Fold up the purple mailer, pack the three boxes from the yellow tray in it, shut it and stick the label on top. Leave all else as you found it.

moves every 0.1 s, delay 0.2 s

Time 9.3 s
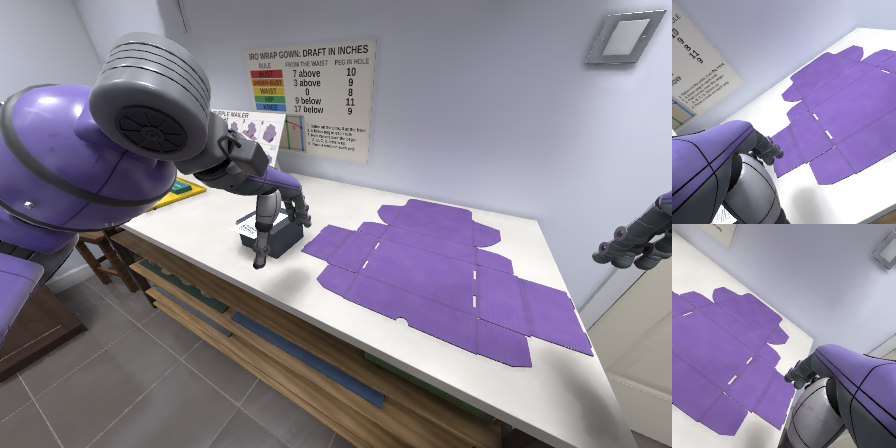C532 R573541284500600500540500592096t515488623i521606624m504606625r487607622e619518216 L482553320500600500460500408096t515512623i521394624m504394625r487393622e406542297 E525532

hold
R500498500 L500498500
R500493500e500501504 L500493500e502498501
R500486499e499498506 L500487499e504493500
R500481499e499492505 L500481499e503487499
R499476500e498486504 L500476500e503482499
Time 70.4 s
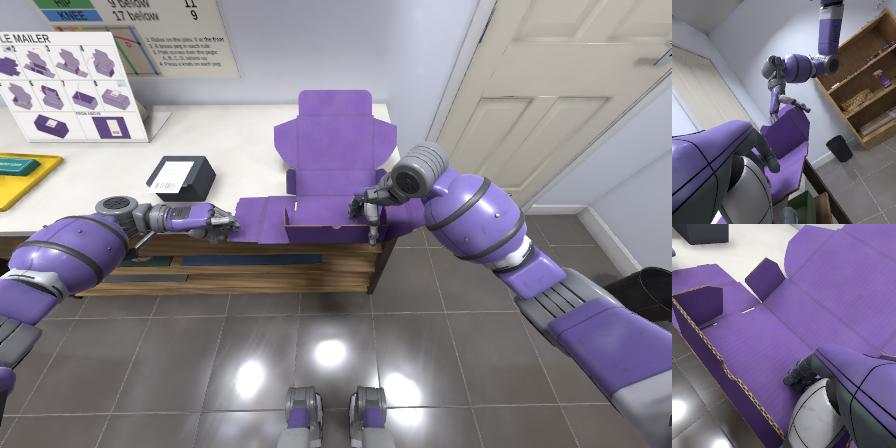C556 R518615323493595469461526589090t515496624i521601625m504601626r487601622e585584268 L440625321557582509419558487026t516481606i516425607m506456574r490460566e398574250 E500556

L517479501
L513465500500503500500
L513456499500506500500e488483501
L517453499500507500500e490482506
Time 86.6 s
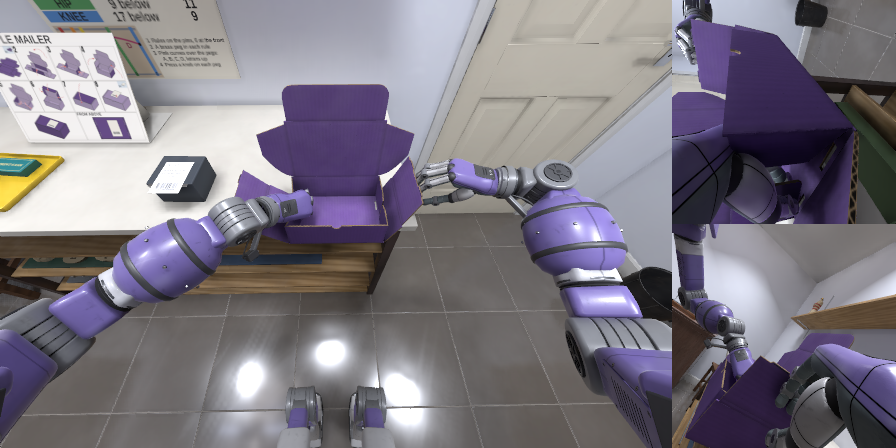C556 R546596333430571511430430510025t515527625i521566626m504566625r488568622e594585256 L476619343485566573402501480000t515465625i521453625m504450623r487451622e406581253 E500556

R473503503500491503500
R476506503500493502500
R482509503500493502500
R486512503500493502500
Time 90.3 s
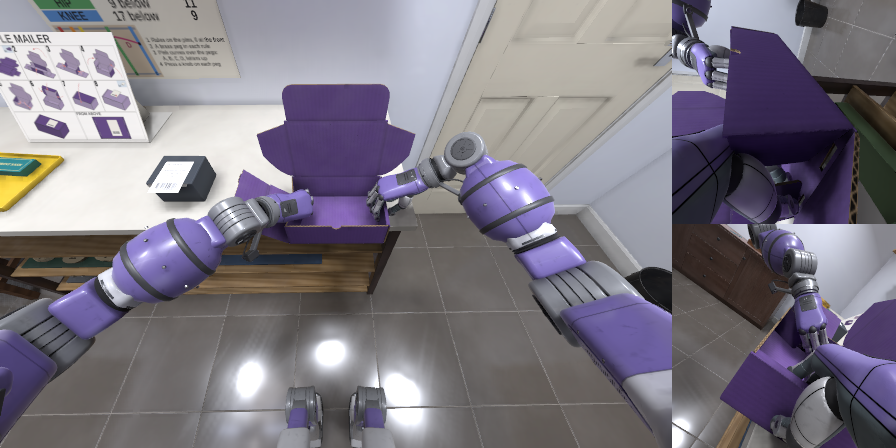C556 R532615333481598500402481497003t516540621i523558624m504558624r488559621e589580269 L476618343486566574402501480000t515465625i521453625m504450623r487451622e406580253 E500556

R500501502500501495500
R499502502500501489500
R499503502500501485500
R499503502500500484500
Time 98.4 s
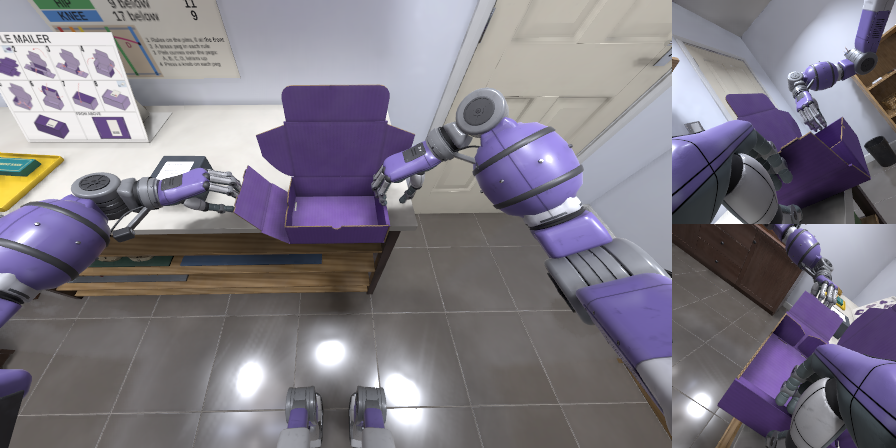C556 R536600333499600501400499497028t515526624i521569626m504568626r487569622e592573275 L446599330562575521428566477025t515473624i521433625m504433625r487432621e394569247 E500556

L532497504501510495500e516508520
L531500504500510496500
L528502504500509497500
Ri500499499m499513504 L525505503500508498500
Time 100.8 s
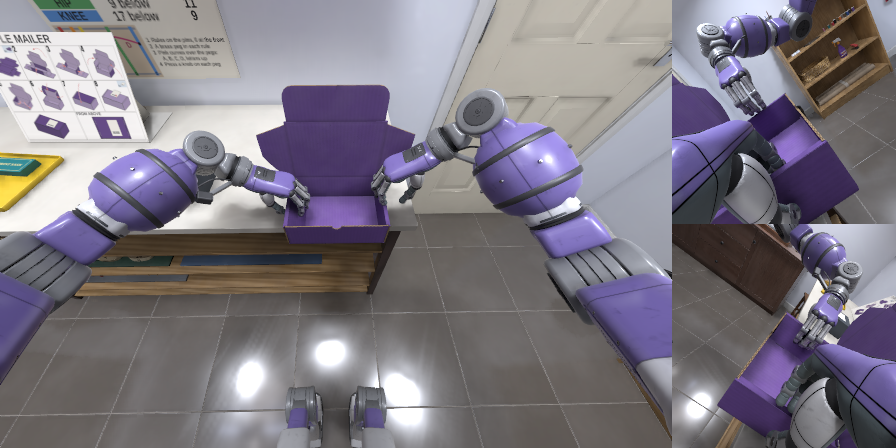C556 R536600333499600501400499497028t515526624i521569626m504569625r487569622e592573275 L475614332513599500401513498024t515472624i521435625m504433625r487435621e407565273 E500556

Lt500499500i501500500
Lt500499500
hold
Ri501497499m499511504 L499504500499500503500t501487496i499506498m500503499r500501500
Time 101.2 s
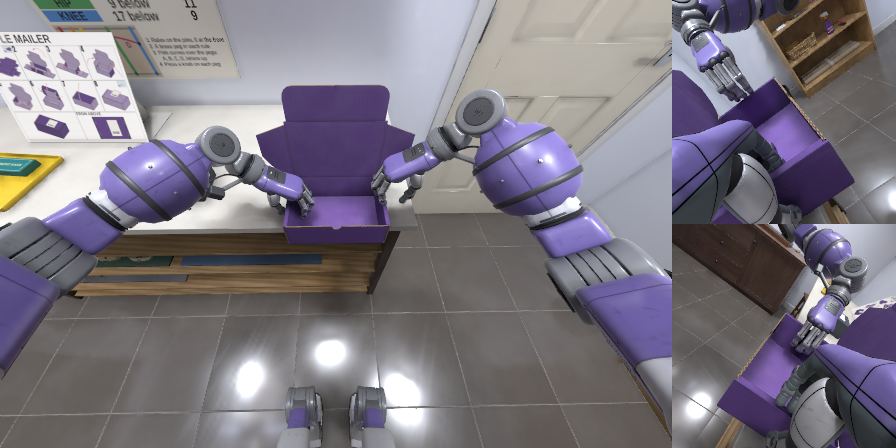C556 R536600333499600501400499497028t515526624i521568626m504569625r487569622e592573275 L475614332506600500400506498026t515473624i521434626m504432625r487435621e408564274 E500556

L498506500499500507500t502480494i499510497m500505498r501502499
L497506500500500507500t502480493i499511497m500505498
Ri500497499 L495505500500499503500t502481494i500512497r500503499
L493505500500499497500t502480494i500513497m500504499r500502500
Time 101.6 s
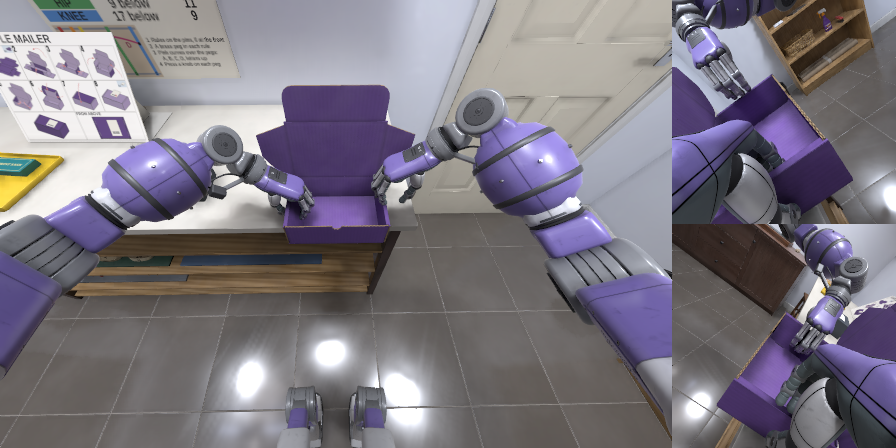C556 R536600333499600501400499497028t515526624i522569625m504569625r487569622e591573275 L475615332500600500400500498022t515470623i521434625m504433624r488435621e409564275 E500556

L492504500499500492500t503480493i499514496m500505499
Rm499510504 L491503500499500489500t503480493i499515496r500503499
L491502500500500489500t503480493i499517495m500507498r500505499
L492501500500499490500
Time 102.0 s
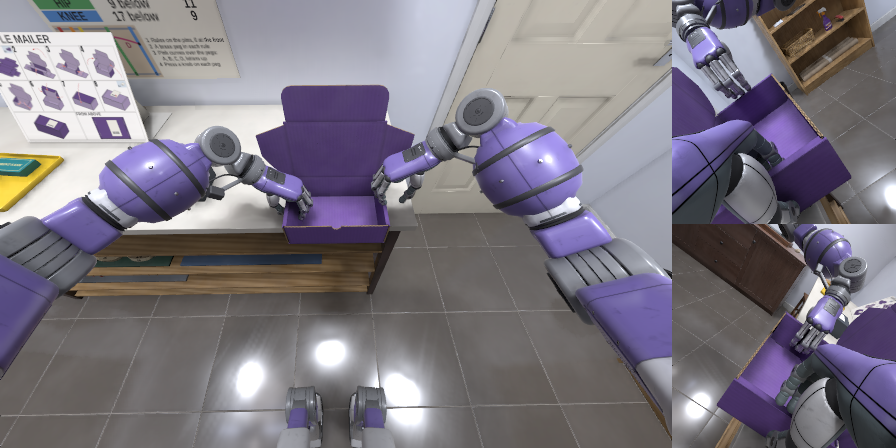C556 R535600333498600501400498497028t515526624i522569625m504569625r487569622e591573275 L474615332508600500400508498020t515468623i521433625m504433625r487434622e407565273 E500556

L493501501500499491500t503480493i499519494m501509497r501506498
Ri499500501 L495500501500499494500t503478491i499521493m501510496r501507498
Ri500502501m499508504 L497500501
Rm499507504 L500501501500499503500t503478491i499520493m500509497r500506498
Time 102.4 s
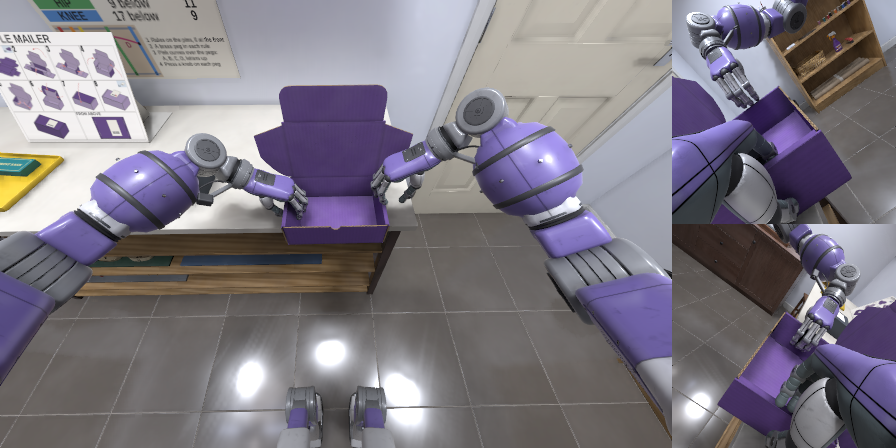C556 R535600333498600501400498497028t515526624i521566624m504571626r487569622e591573275 L473615332522598500402522498015t515465622i521435625m504434625r487435621e406567270 E500556

L501502501500500509500t503478491r500505498e500491507
Ri500501500m499506503 L503502501500500513500t504477490
Rm499505503 L503503501500500516500t504475489i500517494m500506498
L503503500500500513500t504474488i500517493m500506498r500502500
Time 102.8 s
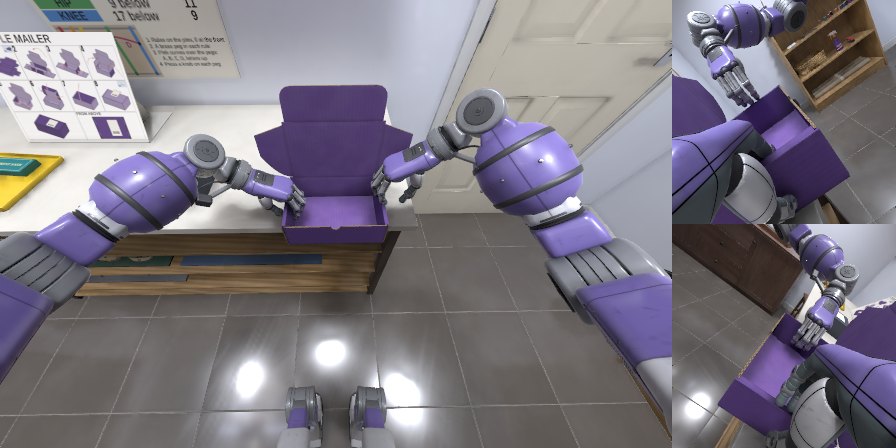C556 R536600333498600501400498497029t515526624i521568625m504571626r487569622e592573275 L472616332512599500401512498005t515461622i520442624m504441623r488440620e406565272 E500556

Rm500504503 Lt505473487r500502500
Lt505471486i499518493m500506498
Rm500504502 L501503501499500500500t505470485i500519492m500507498r500503500
Lt505469484i500520492
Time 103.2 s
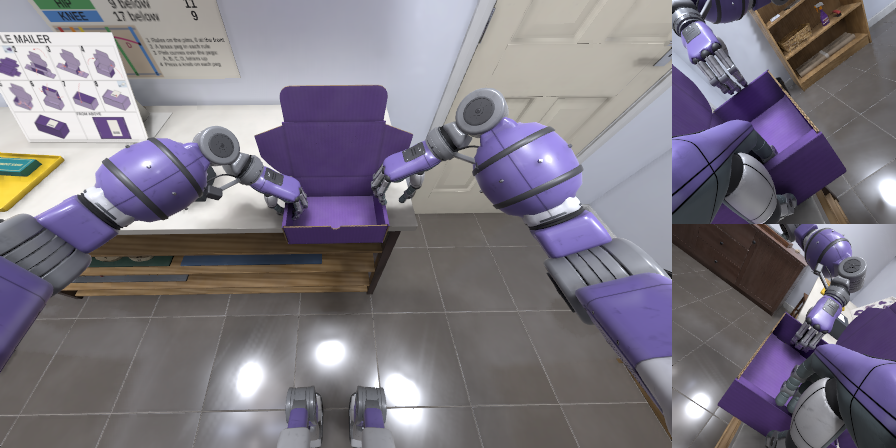C556 R535600333498600501400498497028t515526624i521568625m504570626r487569622e591573275 L472616332500600500400500498004t515461622i520443624m504442623r487441620e407563274 E500556

hold
Lt503467482i494520491m501507497r501504499
R501507499 Lt503466480i494520490m501507496r501505499
R501503500m500503502 L501502499
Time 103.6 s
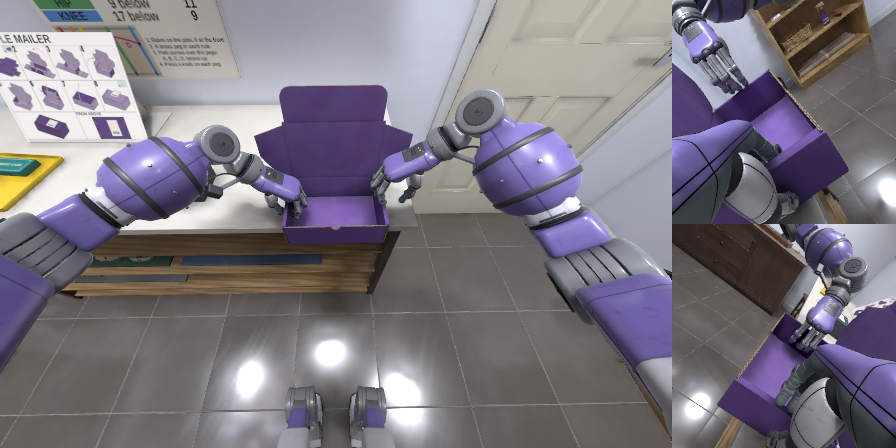C556 R535600333498600501400498497029t515526624i521569625m504570626r487569622e591573275 L472616332500600500400500497004t517461623i525443625m504443624r487442620e407563275 E500556

R501502508 L500501507t504464479i496522489m500508496r500505498
R500502522 L500501520
R500502533m500501501 L500501532500499500500
R499503537500499499500 L500501536
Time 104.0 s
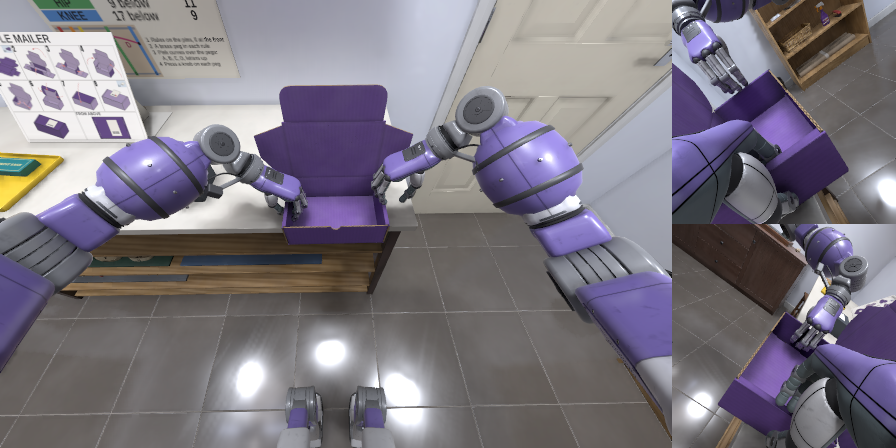C556 R536600337499600500400499497029t515526624i521569625m504571627r487569622e589572278 L472615335500600500400500498003t516461622i522443625m504442623r487443621e410563277 E500556

R499502536m500501500 L499501534
R499502536 L499501535
R500503528m499501500 L500501526
R500505514m499500500 L500501513r502508497
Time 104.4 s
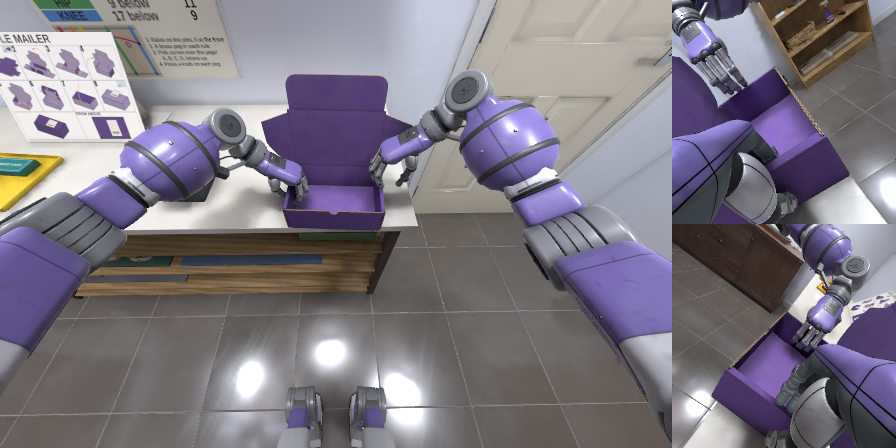C556 R535600350499600500400499496029t515526624i521569625m504570626r487569622e580565288 L472615348501600499400501498004t515461623i521444625m504442624r487441621e421561285 E500556

R500505503
L499501501500498500500
hold
Rm500501500 L500501500
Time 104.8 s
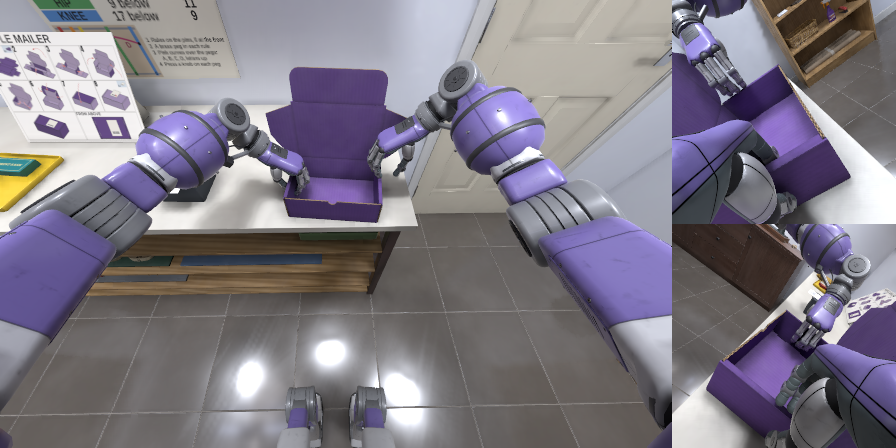C556 R535600355499600500400499496028t515526624i521568625m504569625r487569622e577563290 L472615353500600500400500498004t515461623i521444624m504442624r488440621e424560287 E500556

hold
Lt506465481i499520491
R501506500 Lt503482493i499510496m500505498r500504499
R501508500m501500501 Lt500501500i501500500m500500501r500500501
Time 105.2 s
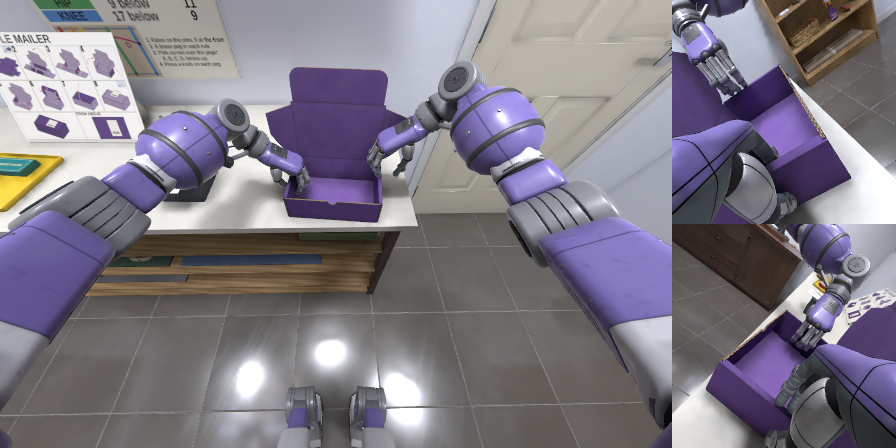C556 R535600355499600500400499496028t515526624i521568625m504569625r487569622e577563290 L472615352501600499400501497004t514462623i519444625m504442624r488440621e423560287 E500556

L500501501i501499500m500499500r500499500
R501508499i499501501 L501499501t500501500i501498500m500498500r500498500
L501488501t500501499i500498499m500498499r500498499
Ri499502501m500501501 L501470501t501502500i500497500m500497500r500497500
L500461501t501510500i500491500m500492500r500493500e489482503
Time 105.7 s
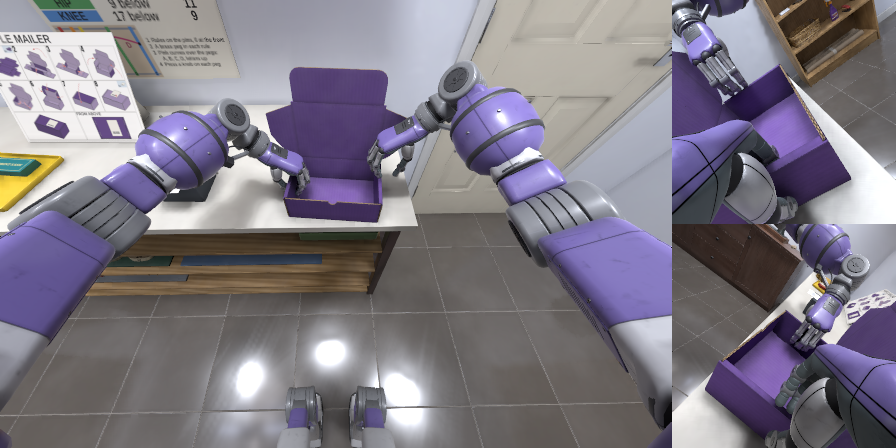C556 R535600355499600501400499496026t515526624i521566625m504567625r487569622e577563290 L472614352501600499400500496010t514464623i521441625m504439624r488438622e423560287 E500556

Ri500503501 L501464501t501511501i500492501m500493501r500494500
Rm500502501 L495475501500504500500t500508501m500496501
Ri500504501 L486487501500510500500t500503501m500499501
L484499501500509500500i500499500
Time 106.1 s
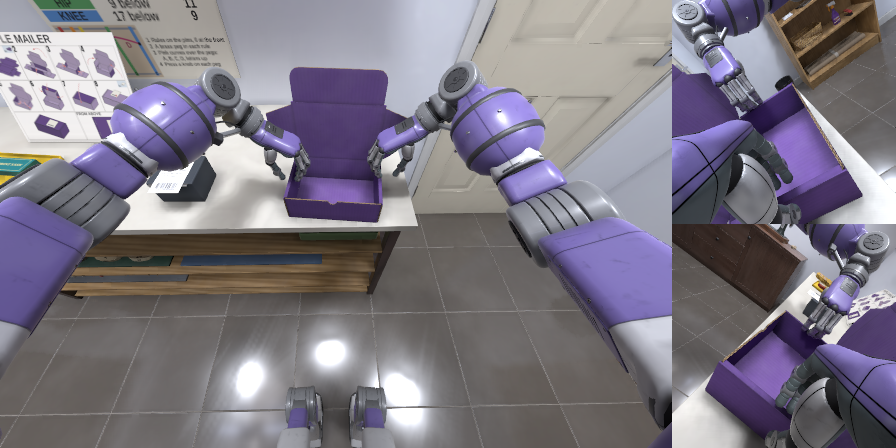C556 R535600355499600501400499496027t515526624i521567625m504568625r487569622e577563290 L471599353500600500400500498027t515474624i521433625m504432625r488431621e420553289 E500556

L492508501499505500500
L499512501
Ri500504501 L501512501
Rm499501500 L499512501
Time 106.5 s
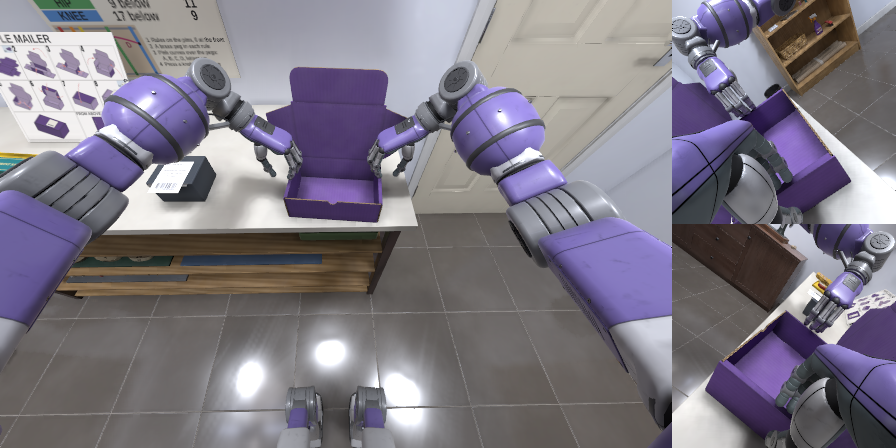C556 R535600355499600501400499496028t515526624i521568625m504569626r487569622e577563290 L468600353501600499400501507027t515475624i521433625m504433625r488431621e421553290 E500556

R501509500 L499513501
Ri500504501 Li500497501m500497501
L498512501i500496502
hold
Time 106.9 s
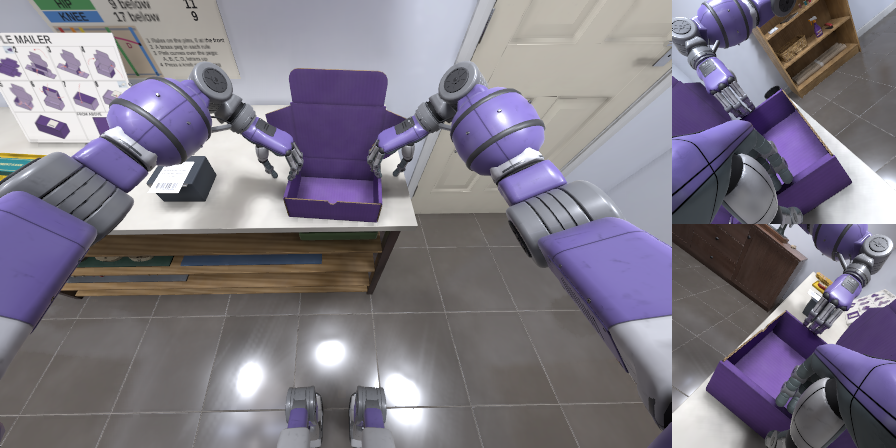C556 R535600356499600501400499496028t515526624i521568625m503569625r487569622e577563291 L468601353502600499400502507026t515475624i521434624m504434624r488431621e421553290 E500556

Li499495502m500496502
L498512501
R500509505499498498500m501500500 L498512502500498502500i499495502m500496502
R500509512499496498500 L498511503500496502500i499494502
